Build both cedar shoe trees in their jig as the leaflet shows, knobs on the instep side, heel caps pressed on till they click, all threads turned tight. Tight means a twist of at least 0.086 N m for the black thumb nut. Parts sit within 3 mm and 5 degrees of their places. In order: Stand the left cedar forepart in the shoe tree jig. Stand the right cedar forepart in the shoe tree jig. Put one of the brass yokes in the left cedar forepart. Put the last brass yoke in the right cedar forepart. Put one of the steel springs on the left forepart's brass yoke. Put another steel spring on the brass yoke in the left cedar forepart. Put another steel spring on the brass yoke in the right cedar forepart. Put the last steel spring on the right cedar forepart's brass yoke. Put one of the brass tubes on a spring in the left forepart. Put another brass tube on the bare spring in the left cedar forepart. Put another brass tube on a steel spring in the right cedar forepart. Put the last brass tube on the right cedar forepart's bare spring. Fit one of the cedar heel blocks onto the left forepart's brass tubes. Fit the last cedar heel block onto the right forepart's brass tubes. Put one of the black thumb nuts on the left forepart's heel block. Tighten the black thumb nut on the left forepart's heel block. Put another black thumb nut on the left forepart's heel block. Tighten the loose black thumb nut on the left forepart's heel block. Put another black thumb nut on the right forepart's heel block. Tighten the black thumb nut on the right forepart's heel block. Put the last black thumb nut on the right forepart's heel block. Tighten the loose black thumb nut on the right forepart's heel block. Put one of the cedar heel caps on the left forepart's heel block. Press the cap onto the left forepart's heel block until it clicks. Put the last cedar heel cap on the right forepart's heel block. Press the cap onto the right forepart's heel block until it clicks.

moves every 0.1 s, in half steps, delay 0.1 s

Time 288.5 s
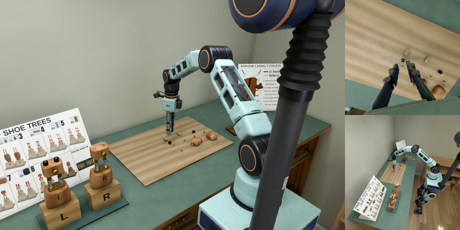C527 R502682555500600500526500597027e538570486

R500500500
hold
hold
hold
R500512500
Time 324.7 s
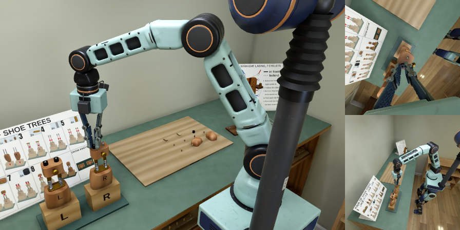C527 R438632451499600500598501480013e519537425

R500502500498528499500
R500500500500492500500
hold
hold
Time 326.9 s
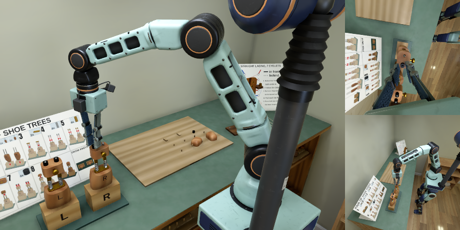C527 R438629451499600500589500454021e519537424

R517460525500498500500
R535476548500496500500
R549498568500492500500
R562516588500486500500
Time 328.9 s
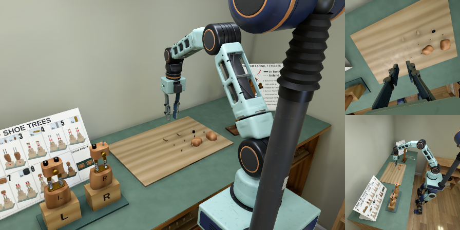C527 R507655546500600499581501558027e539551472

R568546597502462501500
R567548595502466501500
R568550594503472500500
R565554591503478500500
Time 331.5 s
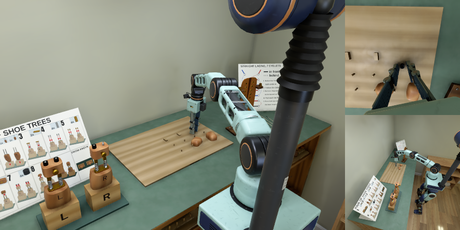C527 R535696584500600500557500582026e551603501

R500500500501500498473
hold
hold
hold
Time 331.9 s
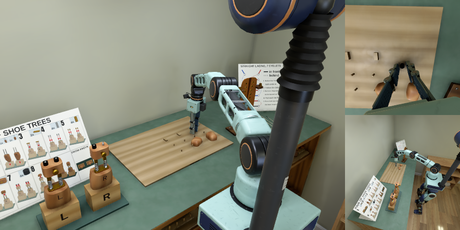C527 R535696584500600500557500582020e551602500

hold
hold
hold
hold
R499488502
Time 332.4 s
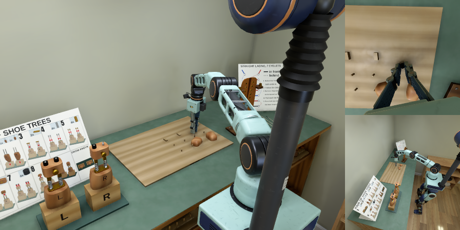C527 R535696584500600500557500582013e551602500

R498472499
R493448490500498500500
R483434475499496502500
R465430450499488502500
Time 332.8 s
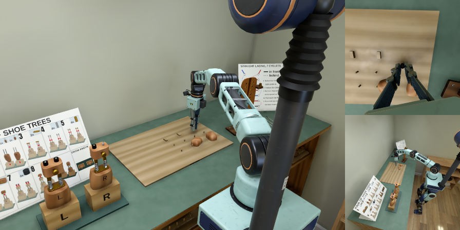C527 R534688583500600501556499583013e550592498

R447434424498476499500
R434440407498462499500
R433448402498450499500
R436456404498442499500
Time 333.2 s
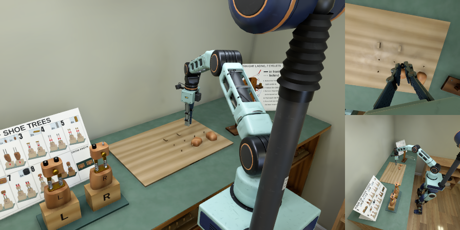C527 R522674566500600501537499593013e547567487

R437456407498434499500
R438458412497430500500
R441460418497432500500
R441462418498430499500
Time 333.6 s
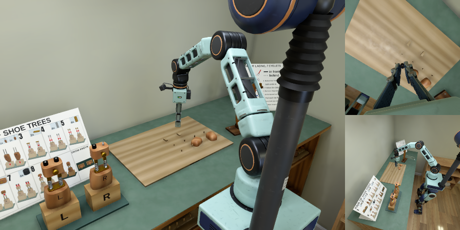C527 R508665546500600501487499599013e546553476

R440460416498430499500
R441460415497432500500
R442460416499432502500
R441460418500432500500
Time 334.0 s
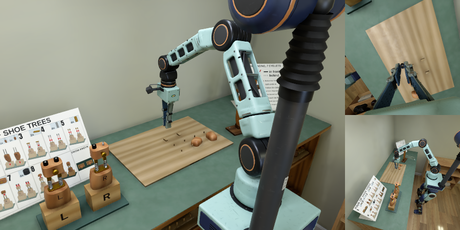C527 R495656528500600500439500580013e546544466

R441460418498432499500
R442462416498432499500
R441460418499430502500
R442460416499432502500
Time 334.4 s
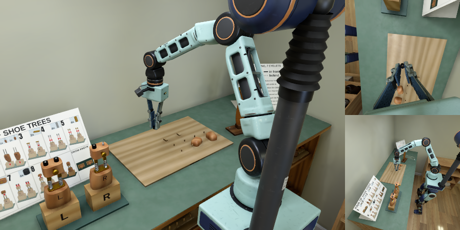C527 R482647509500600501407500538013e545539459

R441460418498434499500
R441460418498432499500
R441460415499432502500
R439458411499434502500
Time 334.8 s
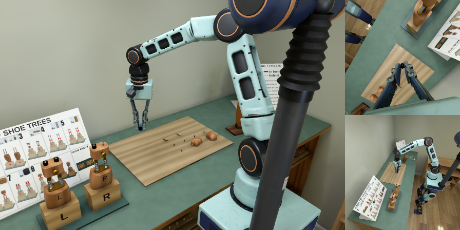C527 R469638491500600500401500487013e543537454

R433454405500438500500
R431454405500450500500
R432456403498462499500
R442462416497476500500
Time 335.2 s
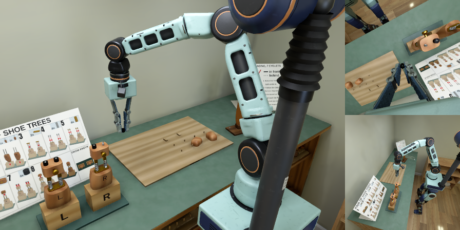C527 R455628470500600501415500447013e536537450

R451468432499486502500
R469478455499494502500
R480488473
R489494487
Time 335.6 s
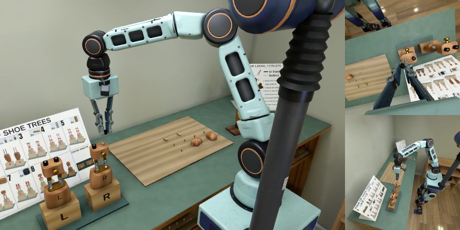C527 R445622457500600500421500439013e532538447

hold
hold
R500500500
hold
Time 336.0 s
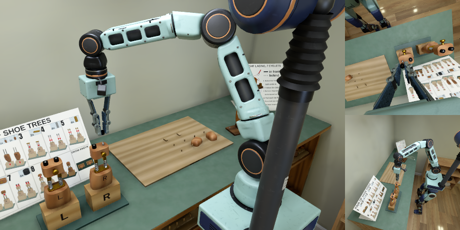C527 R444622456500600499421499439013e531538447

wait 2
R500502500
R500506500
R500510500
R500510500
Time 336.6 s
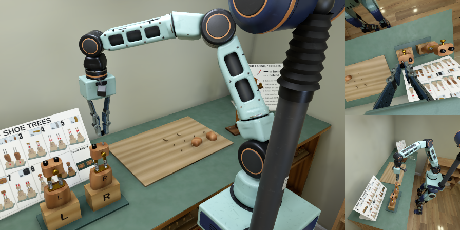C527 R444622456500600500421500439013e531538447

R500510500
R500510500
R500510500
R500510500
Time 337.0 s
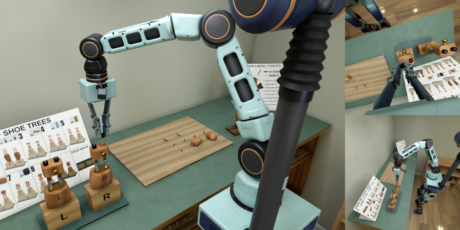C527 R444625456500600500421500439013e531538448

R500510500
R500510500501500498500
R500510500
R499510502
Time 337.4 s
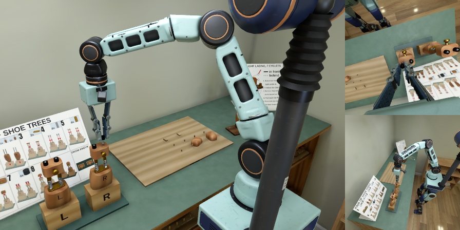C527 R444627456501600500421500439013e530539448

R499510502
R500510500
R500510500
R500510500
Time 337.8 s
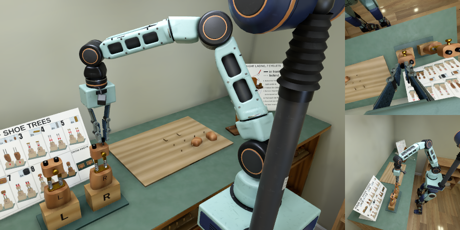C527 R444629456501600500421500439013e529539449

R500510500
R500510500
R500510500
R500512500
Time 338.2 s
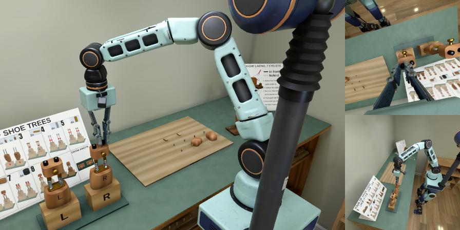C527 R444632456500600500421500439013e529540449

R500500500
hold
hold
hold
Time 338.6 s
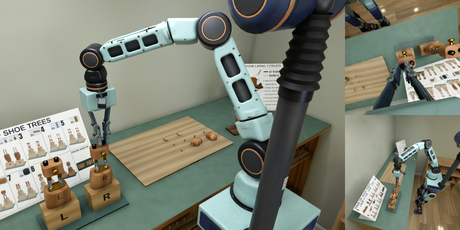C527 R444632456500600500421500439013e529540449

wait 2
R500500500500508500500
R500500500500546500500
R500500500500588500500
R502500501500606500500
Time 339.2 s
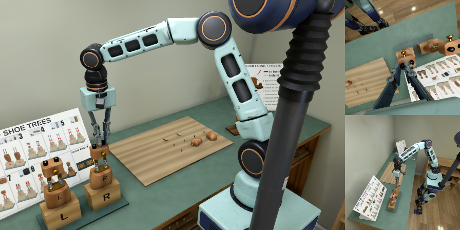C527 R444632456500600500409500460013e529539447

R502500501500610500500
R500500500501610498500
R501500498501610498500
R501500498498610499500
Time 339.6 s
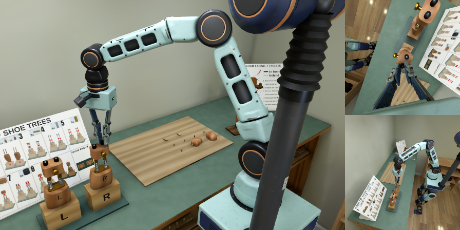C527 R444632456500600500409500541013e528537441

R502500501498610499500
R500500500500612497500
R501500498500610497500
R501500498500610500500
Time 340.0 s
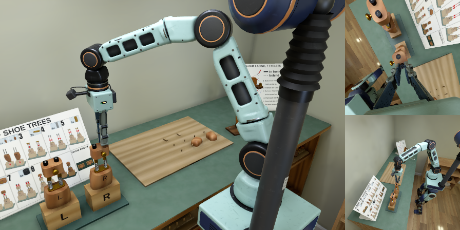C527 R444632456500600500469500595013e527536437

R500500500500610500500
R498500499498610499500
R498500499498610499500
R500500500501610498500
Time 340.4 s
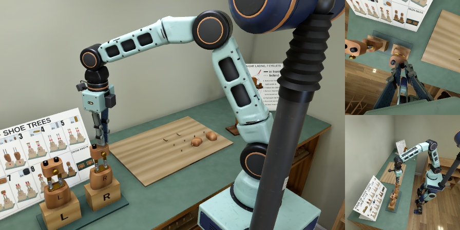C527 R444632456500600500550500587013e525535433

R500502500501612498500
R500502500500610500500
R500502500500608500500
R500502500500612497500
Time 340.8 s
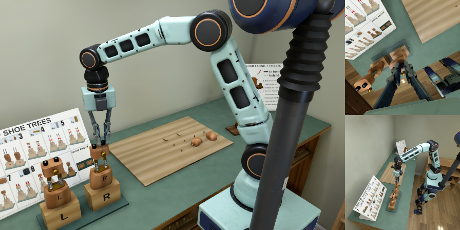C527 R444632456499600500598501521013e524535429

R499502502500610497500
R499502502501612498500
R500502500501610498500
R500502500500608500500
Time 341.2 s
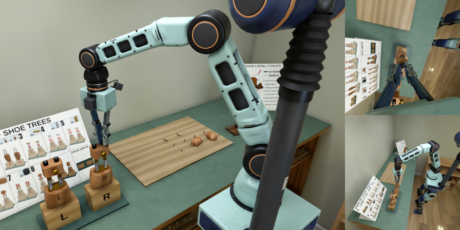C527 R444632456500600500580500440013e522535425

R500502500500608500500
R500502500498610499500
R499502502498604499510
R499502502501566498507
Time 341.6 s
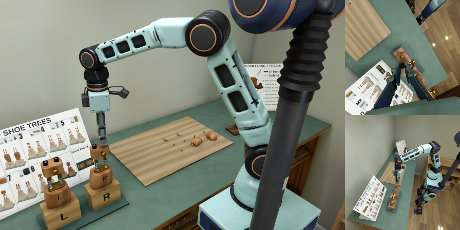C527 R444632456500600500511500401013e521536422

R498500499501522498500
hold
R500498500500492500500
R502492501499452502500
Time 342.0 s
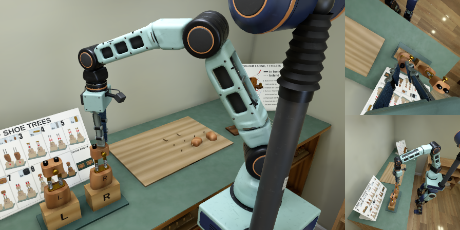C527 R444632456501600500492500400021e520536421

R502484501499410502500
R502488501502390501500
R500496500502388501500
R501500498500388500500
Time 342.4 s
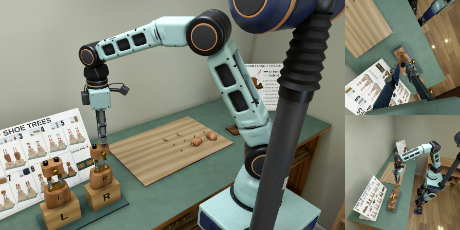C527 R444630456500600501555501417021e523535424

R500500500500386500500
R500500500500386500500
R500500500500388500500
R500500500500388500500
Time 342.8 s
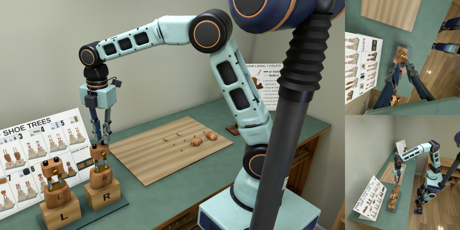C527 R444630456500600501599500488021e524535428

R500500500499386502500
R500500500499386502500
R500500500500388500500
R500500500500388500500
